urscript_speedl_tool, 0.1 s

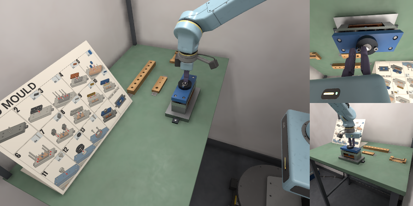R 91 446 562, 0 100 0, -24 0 -97, 14. Camera 570, -5 71 70, 100 6 0

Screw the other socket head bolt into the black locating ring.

speedl(in_tool([0.016, -0.001, -0.002, -0.02, 0.00, -2.14]), a=5)
rq_move(206)
